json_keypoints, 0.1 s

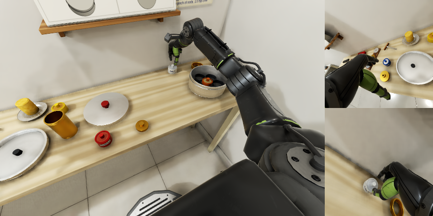R 674 -384 75, 4 1 -100, 100 -2 4, 20, tips 15 22 124, 15 72 126, 7 43 74, -10 40 66, -22 39 60. L 384 425 196, 3 1 -100, -89 -46 -3, 96, tips 15 12 123, 21 -106 124, 4 -106 125, -13 -107 122, -28 -104 102. Base. Camera 91 -34 451, 59 -29 -75, -44 -90 0
{"right": {"points": [668.5, -385.0, 194.9, 653.8, -383.9, 74.1, 693.9, -384.7, 75.9], "thumb": [14.7, 22.4, 124.3], "index": [15.3, 71.7, 125.8], "middle": [6.6, 43.3, 73.8], "ring": [-10.3, 40.3, 65.7], "little": [-21.8, 38.7, 59.7]}, "left": {"points": [380.5, 423.5, 315.6, 332.7, 398.0, 193.8, 435.7, 451.2, 197.5], "thumb": [15.1, 12.0, 123.1], "index": [21.1, -105.6, 124.2], "middle": [4.0, -106.2, 125.3], "ring": [-12.6, -106.9, 121.5], "little": [-28.1, -104.4, 102.2]}, "base": [0.0, 0.0, 0.000]}

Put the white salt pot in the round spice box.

{"right": {"points": [673.1, -386.4, 181.7, 658.5, -385.2, 61.0, 698.4, -386.0, 62.7], "thumb": [14.9, 22.7, 124.3], "index": [15.3, 71.8, 125.8], "middle": [6.6, 43.2, 73.7], "ring": [-10.4, 40.3, 65.6], "little": [-21.3, 39.2, 59.3]}, "left": {"points": [380.8, 423.6, 315.4, 332.9, 398.2, 193.7, 435.9, 451.3, 197.2]}, "base": [-0.1, -0.3, 0.000]}
